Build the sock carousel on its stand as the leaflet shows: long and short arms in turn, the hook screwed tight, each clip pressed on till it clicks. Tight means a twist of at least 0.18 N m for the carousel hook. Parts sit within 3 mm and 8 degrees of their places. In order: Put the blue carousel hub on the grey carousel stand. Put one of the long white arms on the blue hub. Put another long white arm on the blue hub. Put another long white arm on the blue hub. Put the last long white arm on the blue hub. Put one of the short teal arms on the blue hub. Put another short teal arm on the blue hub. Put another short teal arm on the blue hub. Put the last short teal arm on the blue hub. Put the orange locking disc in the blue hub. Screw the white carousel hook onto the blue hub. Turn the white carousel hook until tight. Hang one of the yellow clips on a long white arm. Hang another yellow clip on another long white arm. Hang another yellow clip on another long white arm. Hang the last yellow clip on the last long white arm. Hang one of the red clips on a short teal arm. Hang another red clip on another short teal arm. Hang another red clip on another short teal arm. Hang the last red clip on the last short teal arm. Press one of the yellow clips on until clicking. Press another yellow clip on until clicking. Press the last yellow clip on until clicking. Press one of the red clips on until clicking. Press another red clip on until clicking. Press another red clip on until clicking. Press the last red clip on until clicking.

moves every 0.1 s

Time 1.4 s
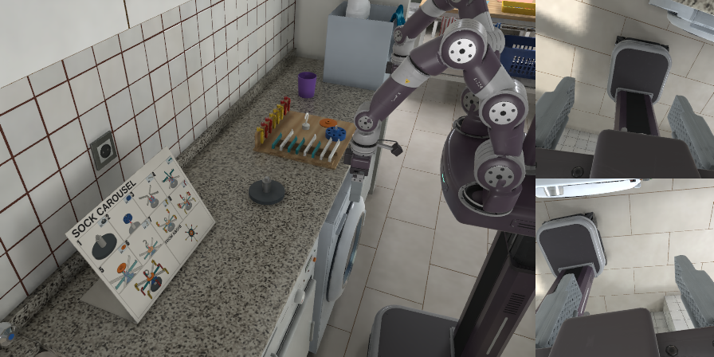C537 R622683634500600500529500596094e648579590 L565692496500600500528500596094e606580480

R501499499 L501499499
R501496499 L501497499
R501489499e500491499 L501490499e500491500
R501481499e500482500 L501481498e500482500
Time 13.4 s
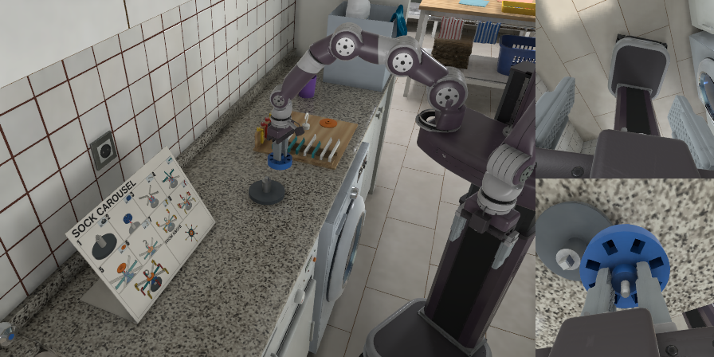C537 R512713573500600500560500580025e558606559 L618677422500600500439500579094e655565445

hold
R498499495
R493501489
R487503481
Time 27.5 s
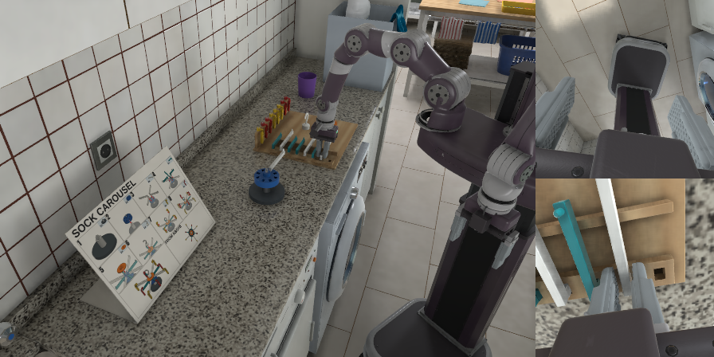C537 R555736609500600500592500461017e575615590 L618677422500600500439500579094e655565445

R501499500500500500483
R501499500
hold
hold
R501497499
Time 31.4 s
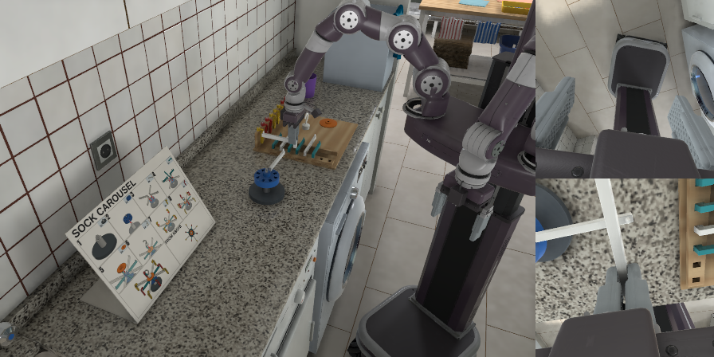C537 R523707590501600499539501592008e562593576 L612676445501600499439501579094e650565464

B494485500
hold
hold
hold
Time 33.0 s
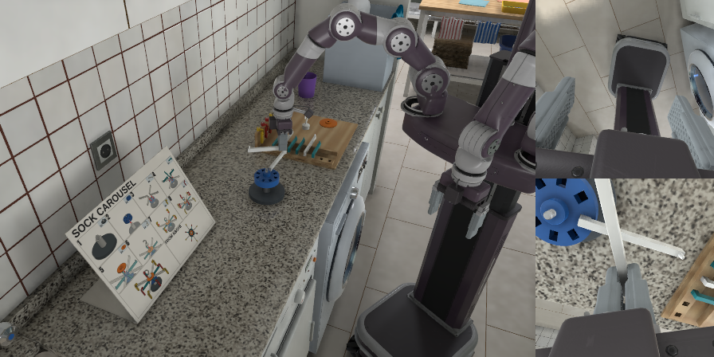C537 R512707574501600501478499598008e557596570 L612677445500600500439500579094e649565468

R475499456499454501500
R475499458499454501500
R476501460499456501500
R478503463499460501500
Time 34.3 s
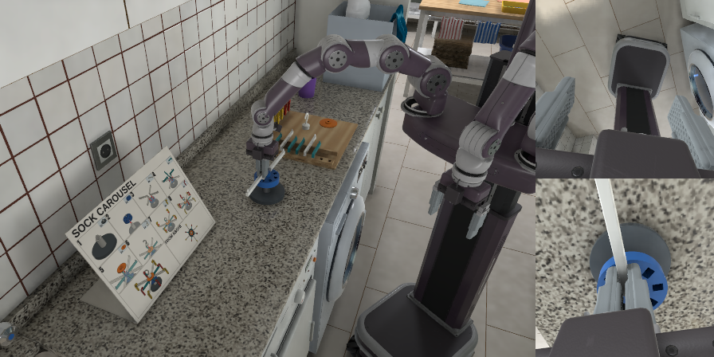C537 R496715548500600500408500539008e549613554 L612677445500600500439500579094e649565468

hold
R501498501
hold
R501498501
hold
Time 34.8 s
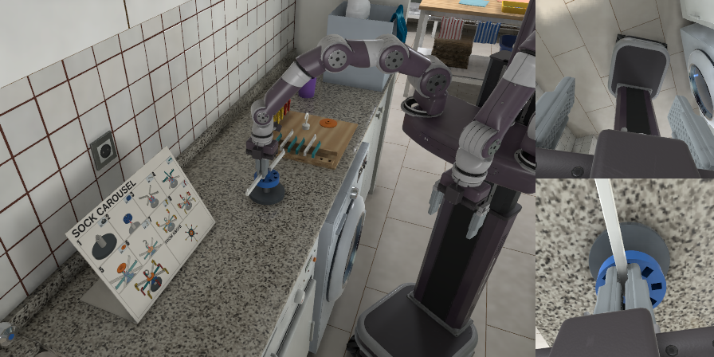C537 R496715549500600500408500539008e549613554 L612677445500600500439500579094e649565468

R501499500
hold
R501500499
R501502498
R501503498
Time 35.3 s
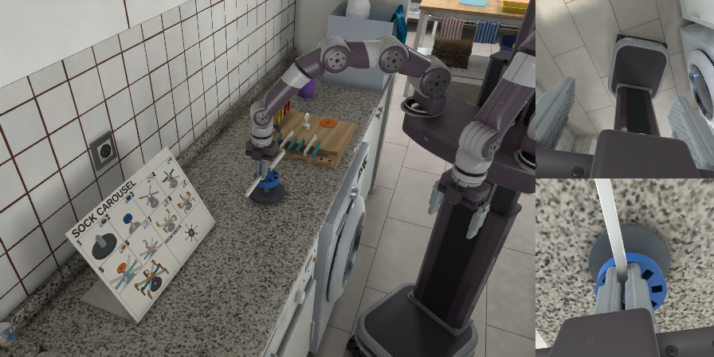C537 R496716548500600500408500539008e549614554 L612677445500600500439500579094e649565468

R501504499
R501504500
R502504501
R502505500500500500500
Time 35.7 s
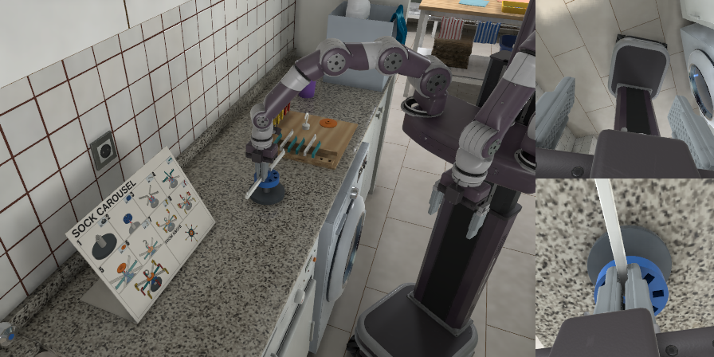C537 R496719548500600500408500539008e548615554 L612677445500600500439500579094e649565468

R501505500
R501504500
R501504500
R502504500
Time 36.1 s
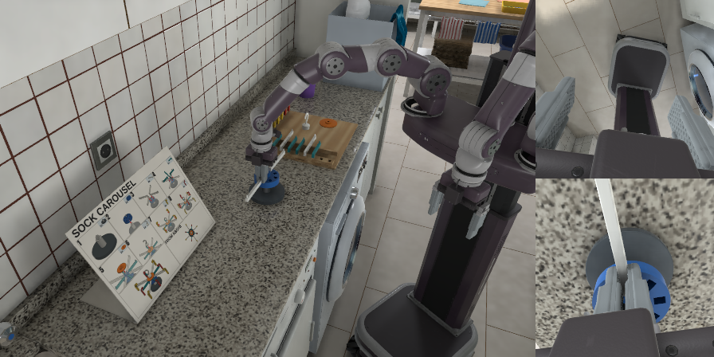C537 R496721548500600500408500539008e548618553 L612677445500600500439500579094e649565468

R502503500
hold
hold
hold
R502501500500500500510
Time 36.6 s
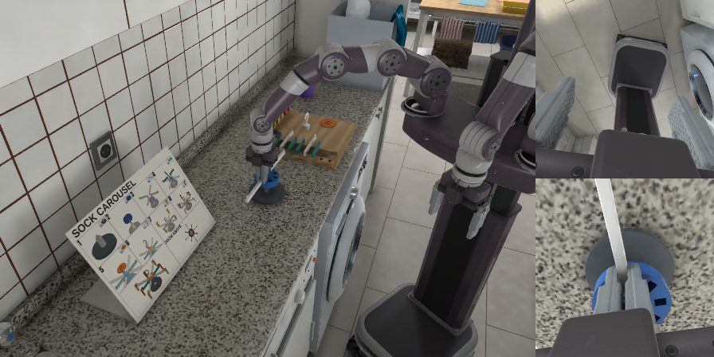C537 R496722548500600500408500539008e548618553 L612677445500600500439500579094e649565468

R502501500500500500509
hold
hold
R501495500
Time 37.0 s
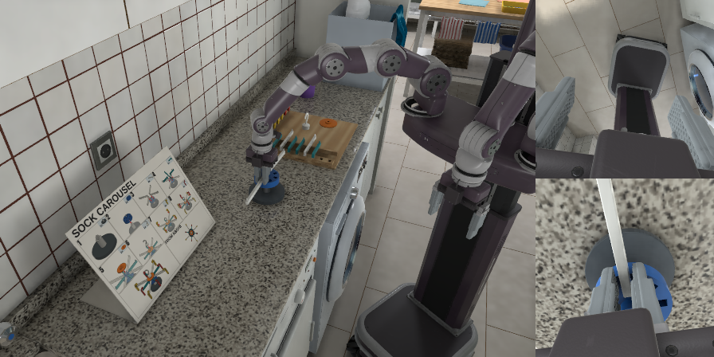C537 R496722548500600501408500539017e547619553 L612677445500600500439500579094e649565468

R501484499
R503475502500503500500
R508475511500515500500
R515481521500528500500
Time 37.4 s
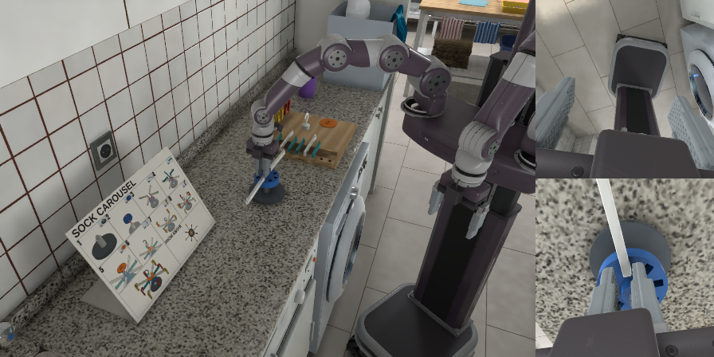C537 R497714550500600500413500548017e549611555 L612677445501600500439500579094e649565468

R520489529500538500500
R522496534500544499500
R523498535500546499500
R523499535500547500500
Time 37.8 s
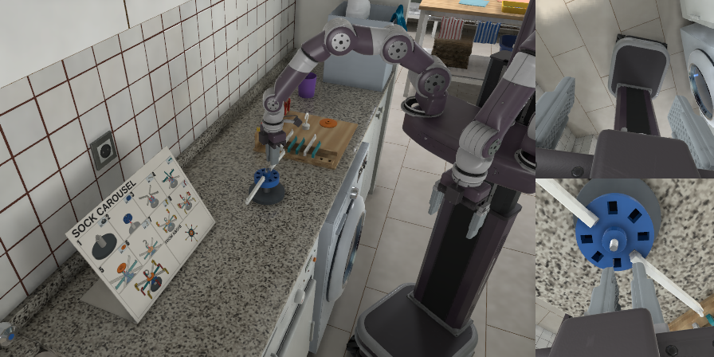C537 R506712564500600500459500591017e553603563 L612677445500600500439500579094e649565468

R523499535501547500500
R524498535501547499500
R524498535500547499500
R524499535500547499500
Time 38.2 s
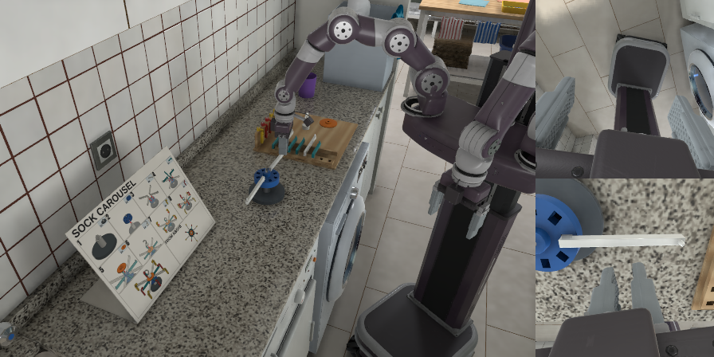C537 R516712580500600500530500595017e557598573 L612677445500600500439500579094e649565468

R523499535501547500500
R523499535501546500500
R523499535500546500500
R523501535500547499500
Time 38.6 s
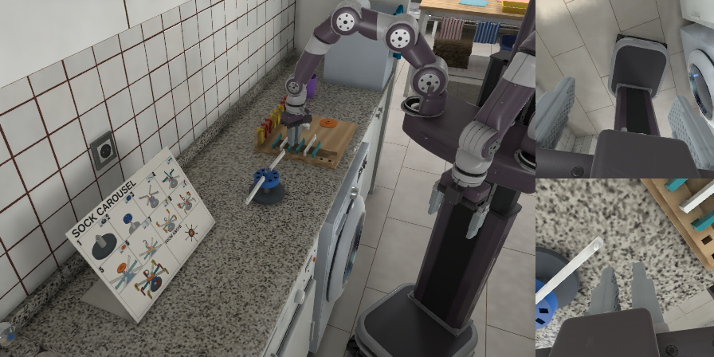C537 R526712595500600499586501552017e562596583 L612677445500600500439500579094e649565468

R523504535501547499500
R523509534501546500500
R522518532501543500500
R520526528501537499500
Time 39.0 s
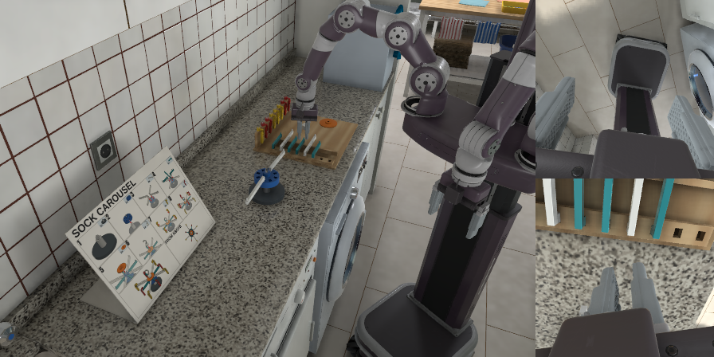C537 R536717611500600499599500484017e565599594 L612677445500600500439500579094e649565468

R513530518501524500500
R506529508501512501500
R502521502
R502513500
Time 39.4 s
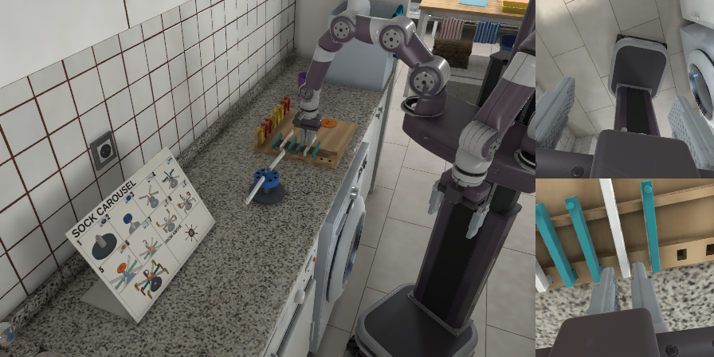C537 R539729616500600500592500460017e564608600 L612677445500600500439500579094e649565467

hold
hold
R501499500500500500500
hold
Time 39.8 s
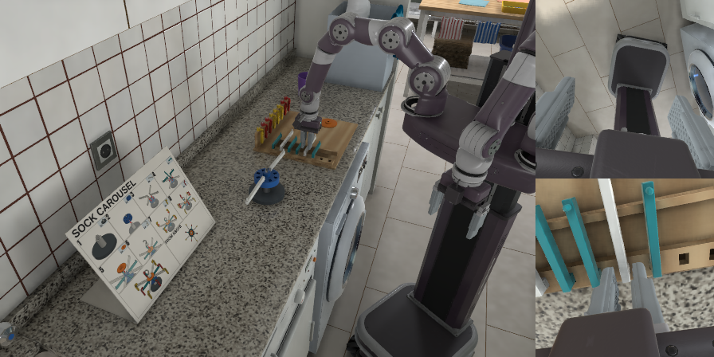C537 R539730616500600500592500461017e564610600 L612677445500600500439500579094e649565467

hold
R500503499
R499508499500500501500
R500512500
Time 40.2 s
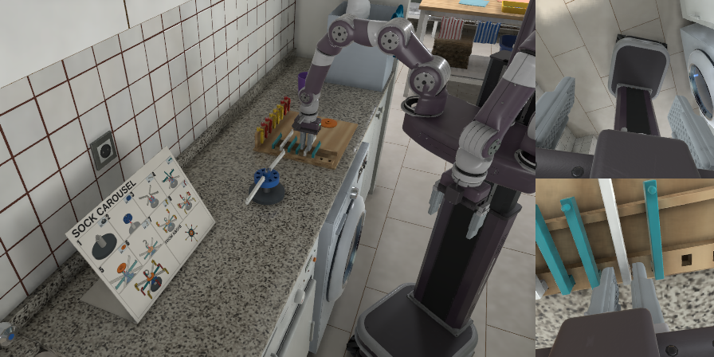C537 R539732616500600500592500461017e563612600 L612677445500600500439500579094e649565467

R501512500
R502507500
R501501500
hold
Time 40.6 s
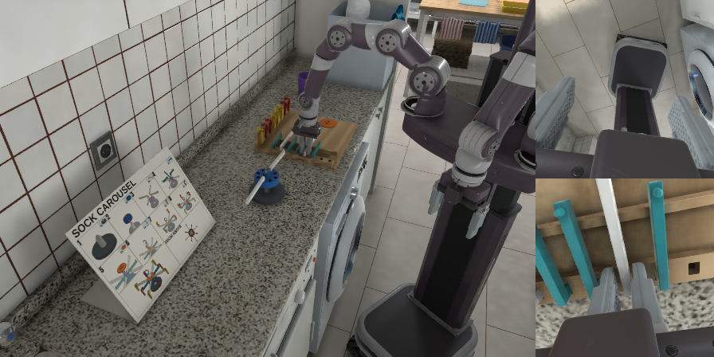C537 R538736616500600500592500461017e562615601 L612677445500600500439500579094e649565467

hold
R502499499500500500483
hold
R501499500
hold
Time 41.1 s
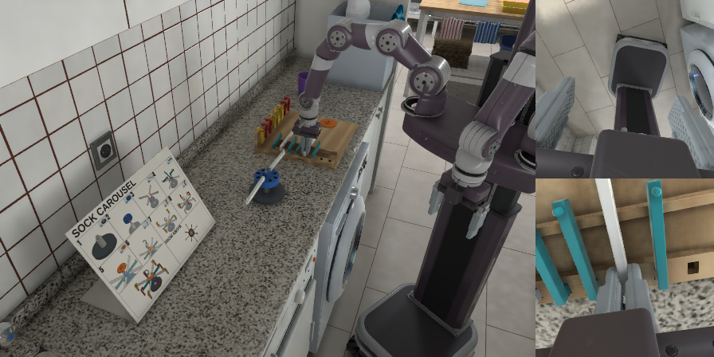C537 R539736616500600500592500461008e562615601 L612677445500600500439500579094e649565467

R501492500
R501479500
R499466498500498500500
R497457494499495500500
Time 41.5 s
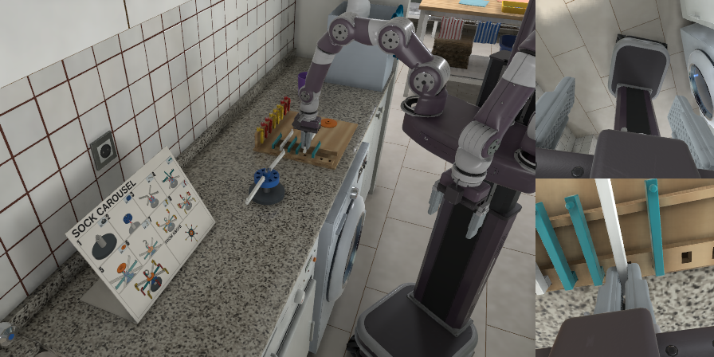C537 R538728616499600500592501462008e564608599 L612677445501600500439500579094e649565467

R489455485499488500500
R478457473500478499500
R469466463500469499500
R463477456499464500500
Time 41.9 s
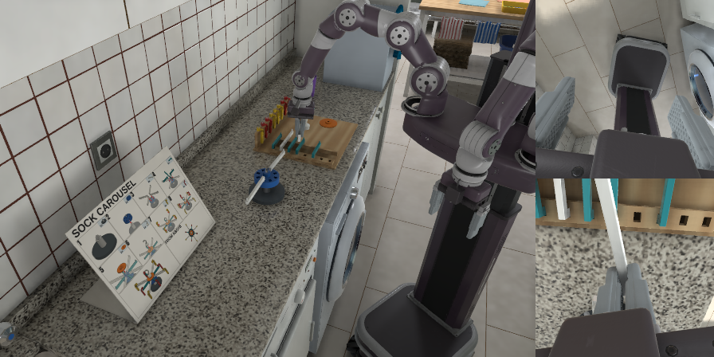C537 R529710605500600500600500492008e564595589 L612677445500600500439500579094e649565468

R460486453499462500500
R459493452499460500500
R459497451499460501500
R460498451499460501500
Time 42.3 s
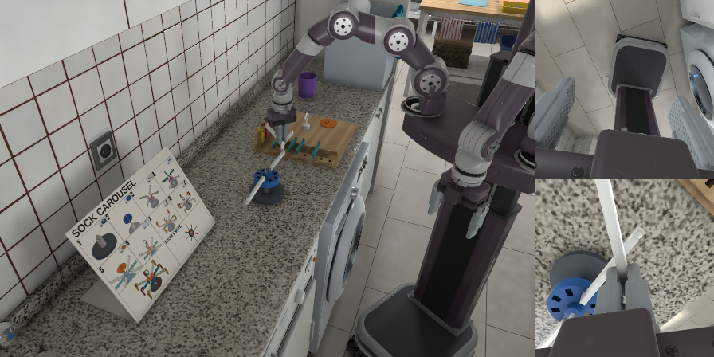C537 R511707584501600500587499549008e557598575 L612677445500600500439500579094e649565468

R461499452500461501500
R463501454500463501500
R469507461499469501500
R478516473499478501500
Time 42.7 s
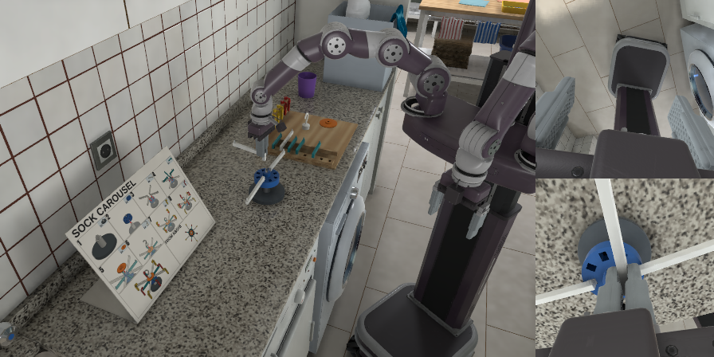C537 R494708565501600501549499587008e550609564 L612677445500600500439500579094e649565468

R488519485499487502500
R496515494
R501508498
R502503499
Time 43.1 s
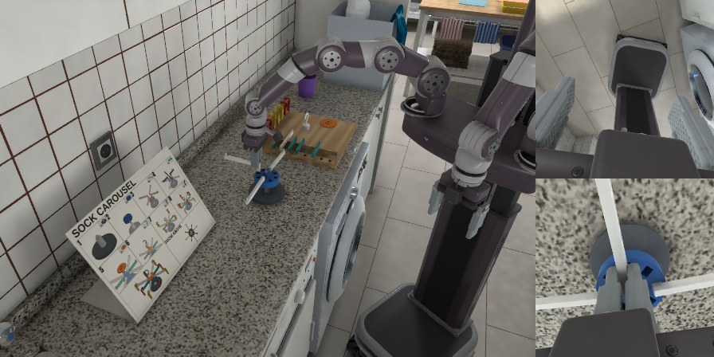C537 R491715562500600500539501592008e547616562 L612677445500600500439500579094e649565468

hold
hold
hold
R502500501
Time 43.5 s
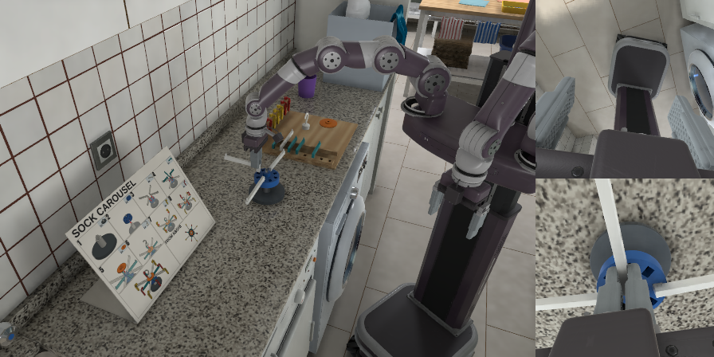C537 R491715561499600500539501592008e547617562 L612677445500600500439500579094e649565468

R501502501501500499500
R501503501
R501504500
R501504500
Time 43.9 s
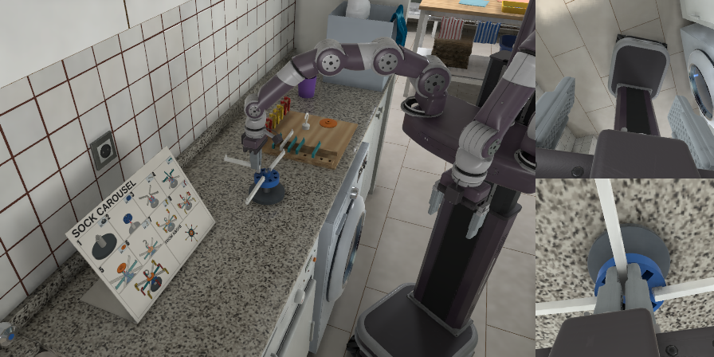C537 R491717562501600501539499592008e547619561 L612677445500600500439500579094e649565468

R502504500
R502504500
R502505500
R501504500
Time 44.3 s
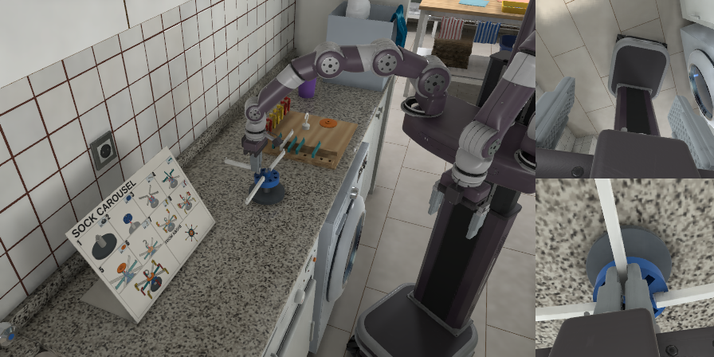C537 R491720562500600500539499592008e546621562 L612677445500600500439500579094e649565468

R501504500
R502504500
R502504500
hold
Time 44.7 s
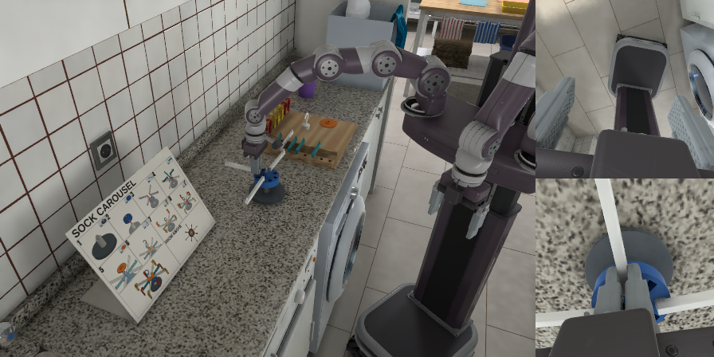C537 R491722562501600500539499592008e546623562 L612677445500600500439500579094e649565468

hold
hold
R501501499500500500510
R501501499500500500509
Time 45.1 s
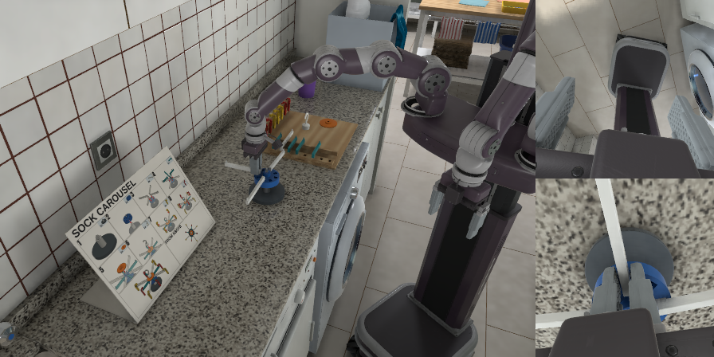C537 R491722562501600500539499592018e546623562 L612677445500600500439500579094e649565468

R502500500
hold
R502496500
R501485500
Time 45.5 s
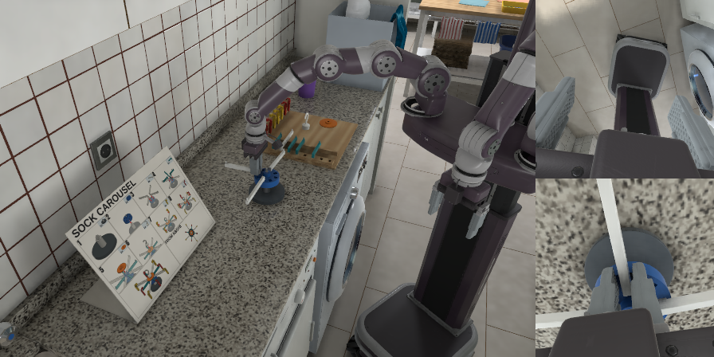C537 R491721562501600500539499592017e546623562 L612677445500600500439500579094e649565468

R502475503500502500500
R509475517500512500500
R515481534500524500500
R520489550500535500500
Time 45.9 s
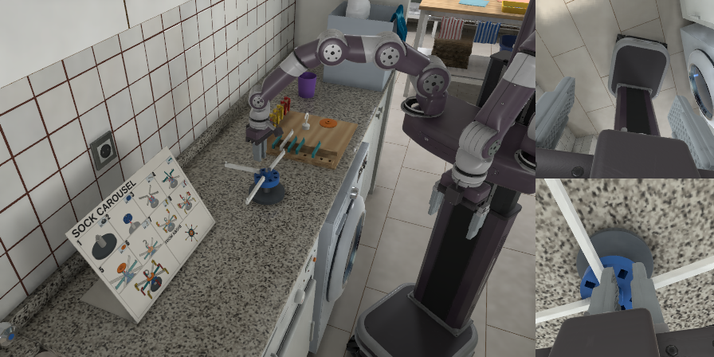C537 R495712572500600500561500579017e549613566 L612677445501600500439500579094e649565468

R523496560500542500500
R525499563500544500500
R525499563500545500500
R526501562500545499500
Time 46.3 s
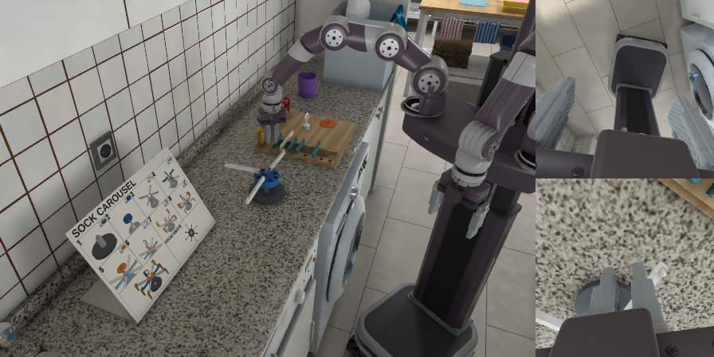C537 R505712600499600499597501523017e554608582 L612677445500600500439500579094e649565468

R525504561501544499500
R523515557501540500500
R520526550501535500500
R514533533501523500500
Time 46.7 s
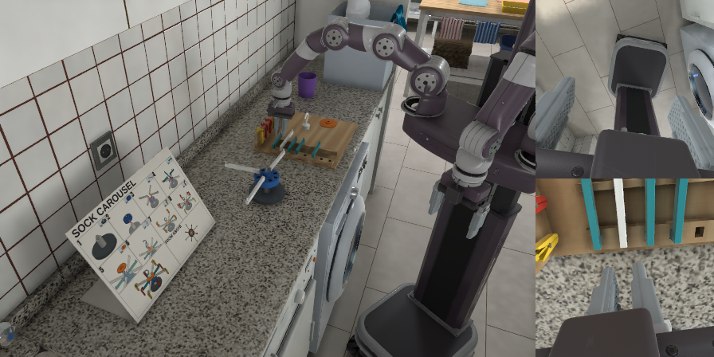C537 R514720623500600499594500467017e558613597 L612677445500600500439500579094e649565467

R507534517501512500500
R503526506
R502515501
R501506499
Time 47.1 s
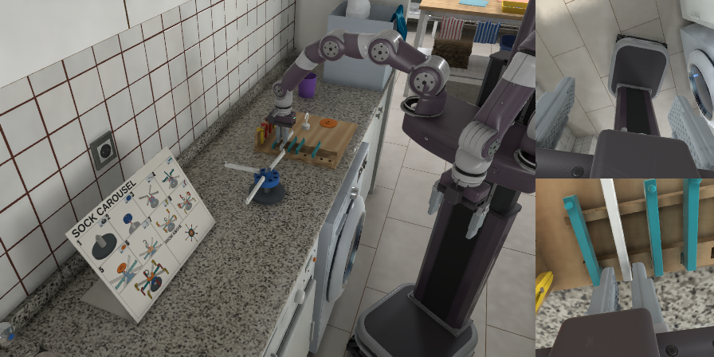C537 R515730626500600500592500461017e557623601 L612677445500600500439500579094e649565467

hold
hold
hold
R502503501
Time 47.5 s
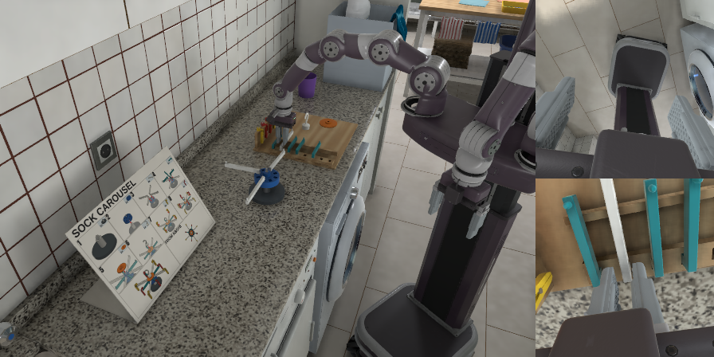C537 R515731626500600500592500461017e557624601 L612677445500600500439500579094e649565468

R502507501500501500500
R502511500
R501512500
R502507500
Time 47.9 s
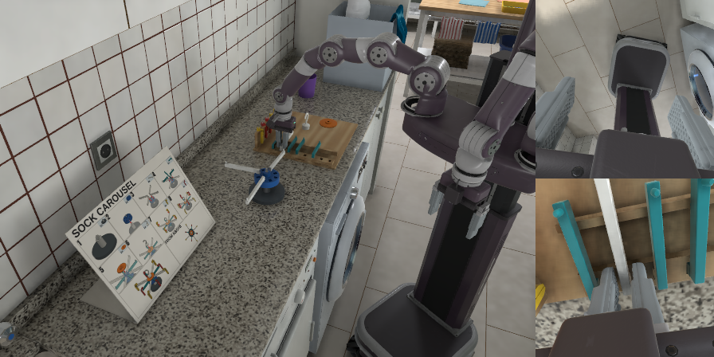C537 R515736626500600500592500460017e557628601 L612677445500600500439500579094e649565467

R501501500
hold
hold
R502499500500500500483
hold
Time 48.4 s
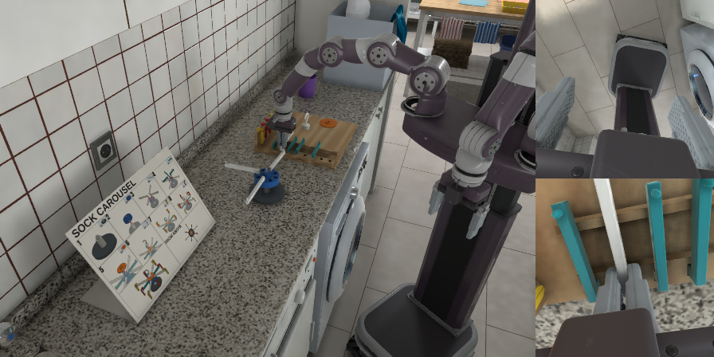C537 R515736626500600500592500460008e557629601 L612677445500600500439500579094e649565467

hold
hold
R501496500
R501485500
R501472499500498500500
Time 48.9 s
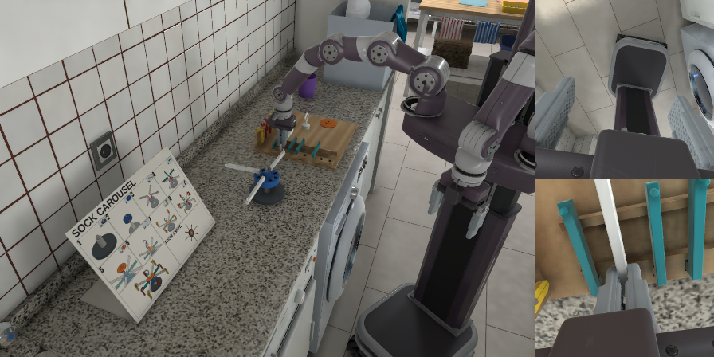C537 R515732626500600500592500461008e557626601 L612677445501600500439500579094e649565467

R501461495500491500500
R501456489500481500500
R501461482500468499500
R500469477499457499500
